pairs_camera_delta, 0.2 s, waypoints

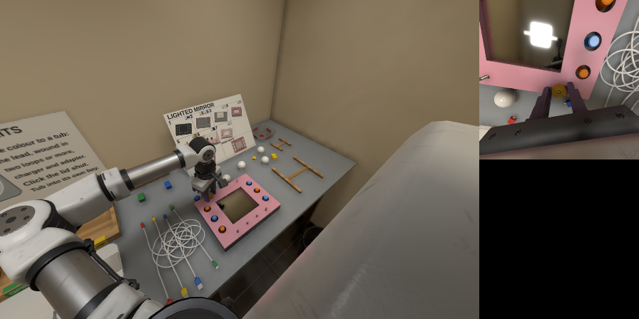R -115 140 643, -1 76 65, -48 57 -67, 32. Base. Head -38 40. Camera 573, 0 -76 -65

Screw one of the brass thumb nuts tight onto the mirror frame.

position x=+0 y=+0 z=+0 rotation rx=+0.5 ry=-24.0 rz=-20.4 | base forward=+0 left=+0 turn_left=+0.0
